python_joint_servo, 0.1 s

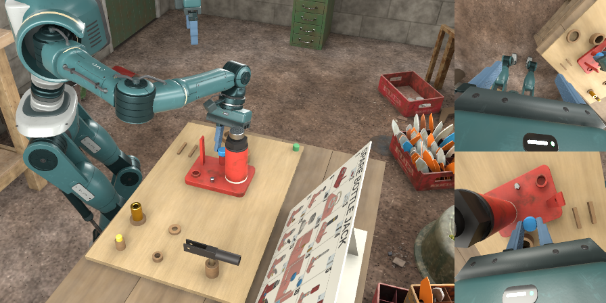R joints 83 55 -92 90 -99 100 -15, 455 -365 76, -20 -25 -95, -78 63 0, 26. L joints 120 4 -98 82 -60 89 -105, 412 -54 287, 0 0 -100, 0 -100 0, 110. Torso joints 403. Base. Camera 296 -1338 828, 14 78 -61, 99 -17 0
right.servo_j([1.456, 0.951, -1.613, 1.567, -1.722, 1.751, -0.268])
right.gripper.move(0.026)
left.servo_j([2.090, 0.074, -1.712, 1.433, -1.045, 1.554, -1.824])
left.gripper.move(0.110)
torso.move(0.403)
base.move(0.000, 0.000, 0.000)

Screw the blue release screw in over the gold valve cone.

right.servo_j([1.452, 0.946, -1.612, 1.559, -1.720, 1.749, -0.253])
right.gripper.move(0.041)
left.servo_j([2.090, 0.074, -1.711, 1.431, -1.044, 1.555, -1.826])
base.move(0.000, 0.000, 0.001)
